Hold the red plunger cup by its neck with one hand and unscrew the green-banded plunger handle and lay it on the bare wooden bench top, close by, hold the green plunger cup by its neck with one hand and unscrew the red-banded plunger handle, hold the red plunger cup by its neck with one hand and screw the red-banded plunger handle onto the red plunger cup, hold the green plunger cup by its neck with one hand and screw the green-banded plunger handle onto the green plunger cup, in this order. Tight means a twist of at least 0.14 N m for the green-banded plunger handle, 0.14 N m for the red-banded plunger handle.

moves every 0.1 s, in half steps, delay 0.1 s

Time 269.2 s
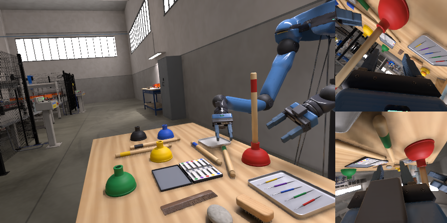C509 R559572464486564425598500482047e641546537 L594557423415553506527553420066e710560448

L488496494571462494500
L491498495547474495500
L495498497526486498500
hold
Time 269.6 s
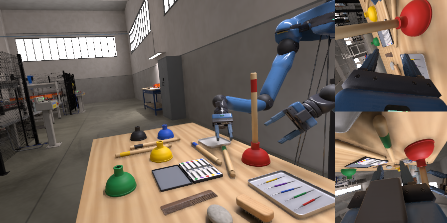C509 R559572464486564425598500482047e641546537 L590557421415553509548582470066e706559446

hold
L503500499
hold
L500500500
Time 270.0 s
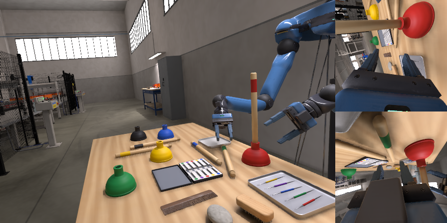C509 R559572464486564425598500482047e641546537 L591556421415553510548583472066e706559446

R499500497500502500500
R488506485500514500500
R475516469501528498500
R462528451501542498500
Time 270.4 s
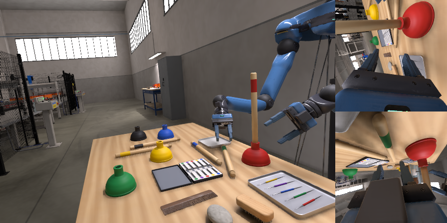C509 R558573462483564425597500478047e642546536 L590557421415553509548583471066e706559446

R453534442500550500500
R462540451499538502500
R475544469500520504500
R488538485
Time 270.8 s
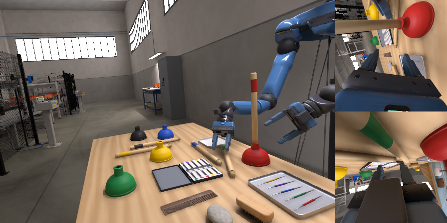C509 R550580451462565434586499450047e642544529 L591557421415553509548583472066e706559446

R495528493500504500460
R501530498503502499460
R500532500504500497460
R499532502505500498460
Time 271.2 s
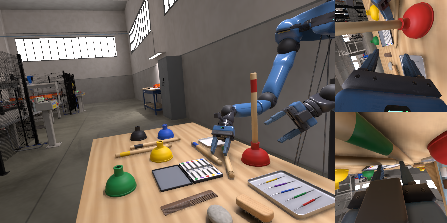C509 R548583449458562434584500446040e641543527 L591556422415552509548583471066e706559446

hold
hold
hold
hold
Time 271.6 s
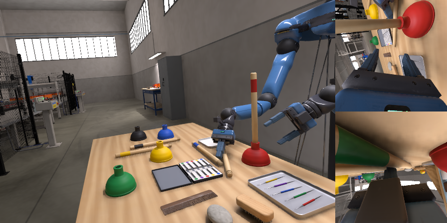C509 R547587449458564435584500446000e641543527 L590557421416553509548583471066e706559446

R500498500500500500500
hold
R500500500
hold
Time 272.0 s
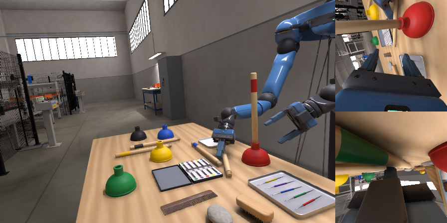C509 R548587449458564436584500446000e641543527 L591556421415552509548583471066e706559446

hold
R500498500
R500494500
R501484503
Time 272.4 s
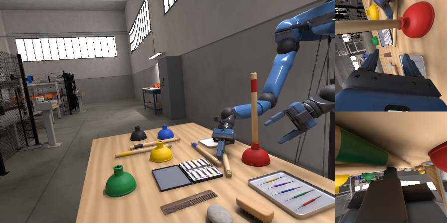C509 R548587449458564436584500446000e641543527 L591556421415552509548583471066e706559446

R506474505500496500538
R512462506501488498500
R518464505501476498500
R521476502501462498500
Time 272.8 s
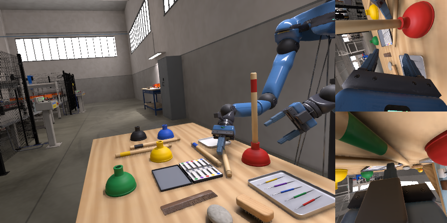C509 R549581450461565434586500450000e641543528 L590557421415553509548583471066e706559446

R522486500500456500500
R519490498497462501500
R512494499497476501500
R507496499500488500500
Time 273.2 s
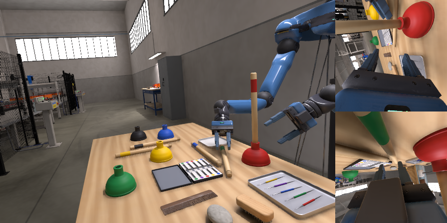C509 R554578450481564426597500476038e636540529 L590557421415553509548583471066e706559446

hold
hold
hold
R500510496
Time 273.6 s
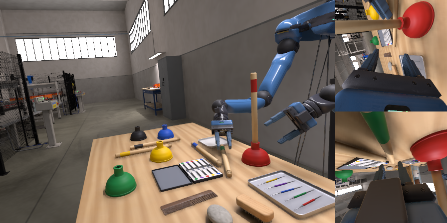C509 R555577450485564425598500481038e635539529 L591557421415552509548583471066e706559446

R501522489
R501532485
R499538484
R499534488
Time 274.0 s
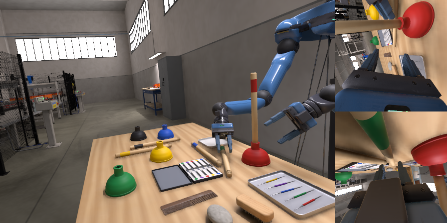C509 R555581448486564425598500481038e634539528 L590557421415553509548583471066e706559446

R501522494
hold
R500502500
R500500500500500500462
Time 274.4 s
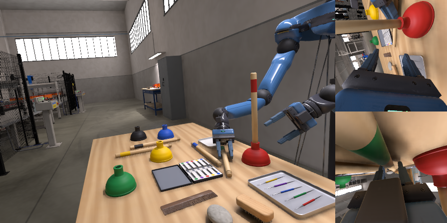C509 R555587446485564425598500481038e634537527 L590557421415553509548583471066e706559446

hold
hold
hold
hold
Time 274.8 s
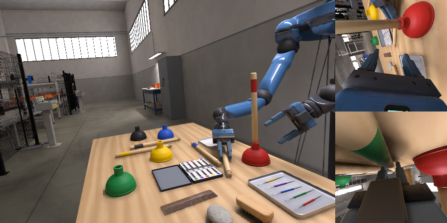C509 R555587446486564425598500481021e633537527 L590557421415553509548583471066e706559446

hold
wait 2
R500480500 L495500502509498500500
R500458500501498503500 L487500503521496499500
R496434503503492508500 L485498503525496499500
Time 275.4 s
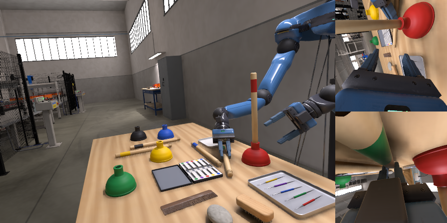C509 R555585446485564425598500481021e634537527 L590557421415552510548584474066e706559446

R493418505504484518500 L487498504522496500500
R483418511510464541500 L492498503513498500500
R476432517516442565500
R472442519519432573500
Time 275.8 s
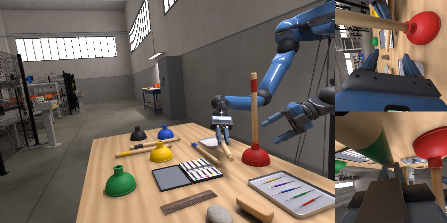C509 R553569448485565426598518496021e633537527 L587556422415550516549586488066e703559444

R469446520520432575500
R468448522521432574500
R468448522521430574500
R468446522521428574500
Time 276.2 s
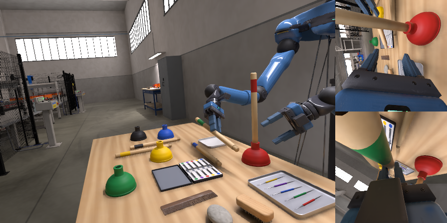C509 R545556453486569429555565552021e624529527 L587557422415550516549586488066e703559444

R468446522521428572500 L500500500
R468446522520426571500
R469446520520424571500
R468446522521424569500
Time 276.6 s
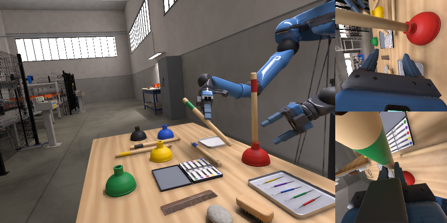C509 R539546457486571431489568573021e619523527 L587557422415550516549586488066e703559444

R468444522521424569500
R468444522519424568500
R468446522518426566500
R474454520516436556500
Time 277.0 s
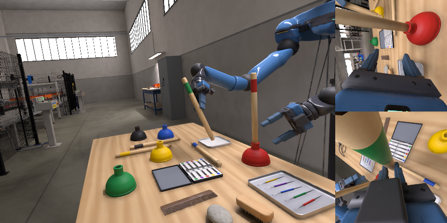C509 R532534462487575435422533554021e612512527 L587557422415550516549586488066e703559444

R479462514514450543500
R489478508508470524500
R496492503503490508500
hold
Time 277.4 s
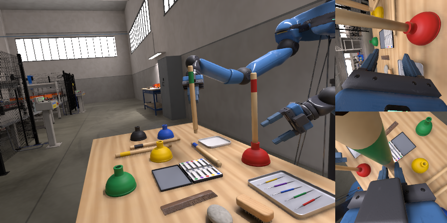C509 R527526465487577437402500521021e607504527 L587557422415550516549586488066e703559444

hold
hold
B502500500
B505500501
R500500500 B508500501
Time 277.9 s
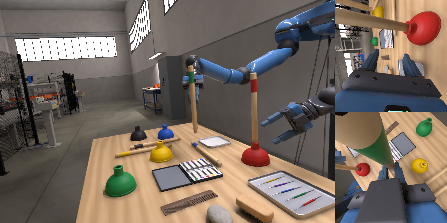C509 R527526465487577437402500521021e606504527 L587556422415550516549586488066e702559444

B510500502
B513500502
B516500503
B519501504
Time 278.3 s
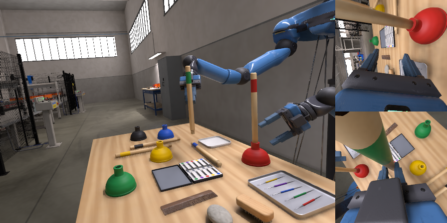C509 R523526463487577437402500520021e603504525 L583557420415550516549586489066e699559443

B521501504
B523500504
B525500505
B527500505
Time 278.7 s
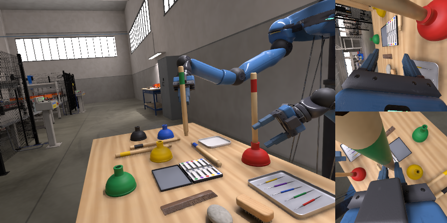C509 R515526457488577437402500519021e594504521 L575557415415550515549586489066e691559440

B529501505
B531501506
B533501506
B533500506
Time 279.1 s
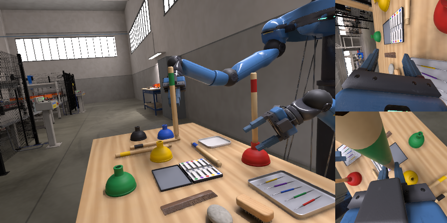C509 R504526450489577437402500518021e582504515 L565556409415550513549586490066e680559435

B534500506
B535500506
B535501506
B534501506
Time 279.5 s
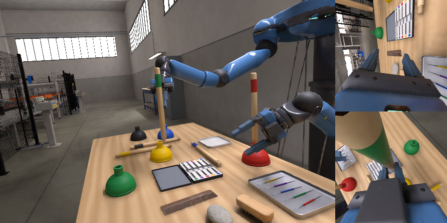C509 R490526442490577436401500516021e567504508 L552557402414550512550586491066e667559430

B535501507
B534501507
B533501506
B532500505
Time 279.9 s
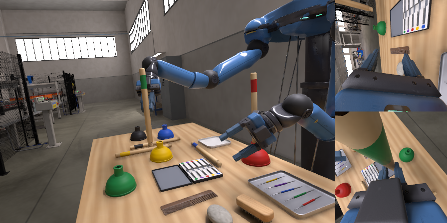C509 R477526432491577436401500514021e552504500 L540557394414550510550586492066e654559425

B532500506
B530500506
B528501505
B526501504
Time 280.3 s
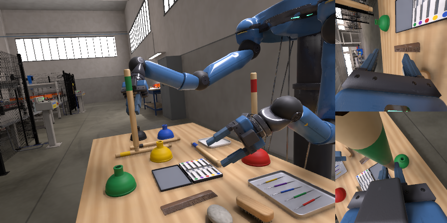C509 R463526423493577436401500512021e536504492 L527557386414551508550586493066e639559418

B523500504
B521500504
B519500504
B516500503
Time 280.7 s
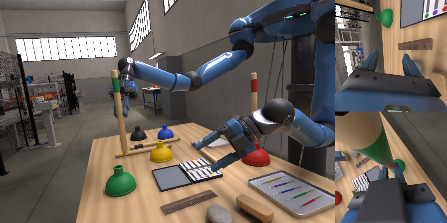C509 R456526418493577436401500511021e529504488 L520557381414551507550586494066e633559415

B513500502
B511501502
B508500502
B505500501
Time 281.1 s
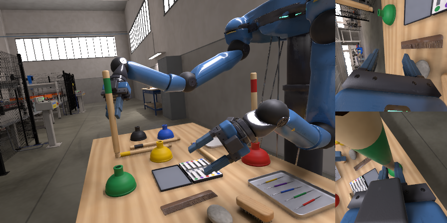C509 R450526413494577436400500510021e523504484 L515557377414551507550586494066e627559412

hold
hold
hold
hold
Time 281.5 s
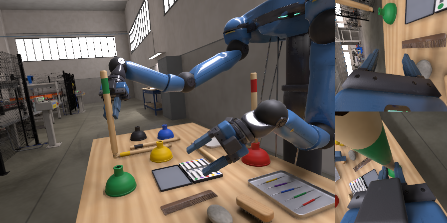C509 R450526413494577436400500510021e522504484 L514557377414551507550586494066e627559412

hold
hold
R500500500 L478502514514492500500
R501502498 L453504531534484499500
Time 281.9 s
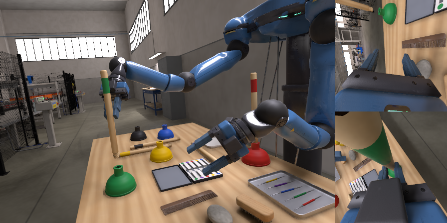C509 R450526413494577436400500510021e523504484 L514557377414551507550586494066e627559412

L429506544549476499500
R500500500500498500500 L415508551560470497500
L409508557567468497500
L408508559570466496500
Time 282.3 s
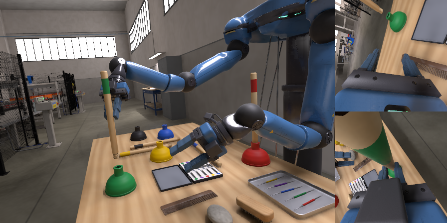C509 R450527413494577436400500509021e522504483 L500558386413549509549581532066e619557411

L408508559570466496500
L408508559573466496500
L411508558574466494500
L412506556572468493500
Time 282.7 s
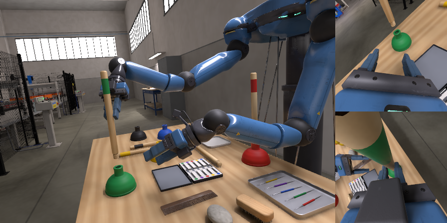C509 R450527413494577436400500509021e522504483 L479561399412546512537548580066e606553411

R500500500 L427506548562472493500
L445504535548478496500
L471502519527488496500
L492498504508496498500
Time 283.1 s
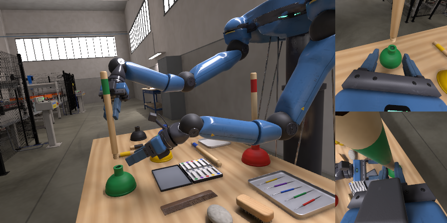C509 R449527413494577436400500509021e522504483 L463562409411544515519504598066e593547413

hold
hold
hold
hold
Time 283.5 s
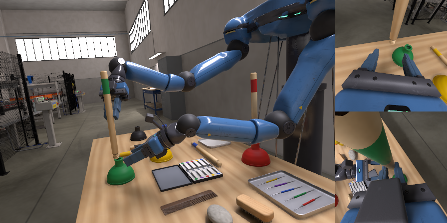C509 R450527413494577436400500509021e522503483 L462562410412544515517500599066e592546413

R496498524500492500500 L494500520502510501500
R492498548500482500500 L490500539501522503500
R490498558500480500500 L488498547501524503500
R490500554500482500500 L490500544501522503500
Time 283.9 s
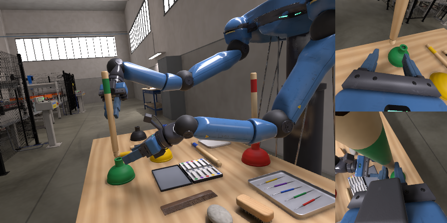C509 R448527421501577436400500499021e520501488 L460562416414543526529500596066e589544413

R494500534500488500500 L494498527500514500500
L499500509500506500500
R503498499
hold
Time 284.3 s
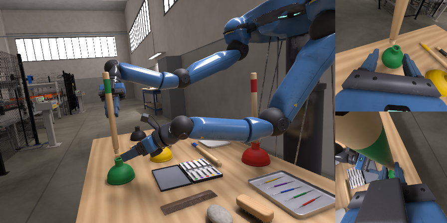C509 R447527425504577436400500493021e518499490 L459563420415542532535500593066e587543413

hold
hold
hold
hold
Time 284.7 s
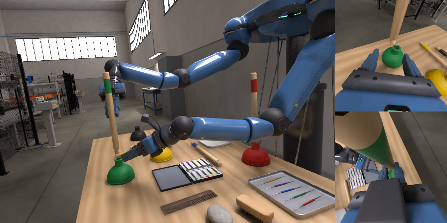C509 R447527425504577436400500493021e518499490 L459563420415542532535500594066e588543413

L503498499
hold
L502498501
hold
hold
